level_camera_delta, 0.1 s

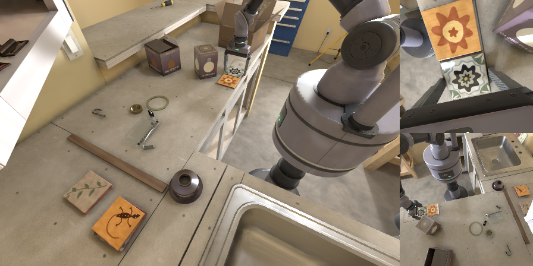R 205 538 940, 0 100 0, -88 0 47, 110. Camera 1472, 0 76 65, 100 0 0

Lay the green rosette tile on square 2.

R500486500
